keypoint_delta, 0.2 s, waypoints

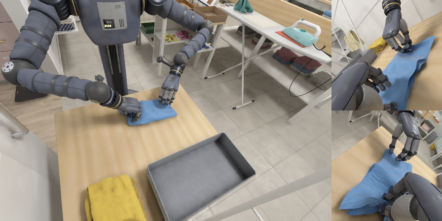R -92 569 420, 0 100 0, 89 0 45, 0, tips 15 38 125, 21 52 126, 4 52 126, -13 48 123, -27 49 110. L 52 565 522, -15 93 -35, 28 38 88, 30, tips 15 -24 125, 21 -69 125, 4 -70 125, -13 -70 121, -28 -72 109. Base. Camera 1389, 9 77 63, 99 -12 0

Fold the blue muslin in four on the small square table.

R505484501498500500498500500t506545474i497475488m501487493r500498499l500500500 L500503500501502504498499496t499504500i500499500m500500500r500500500l500500500 B500500500
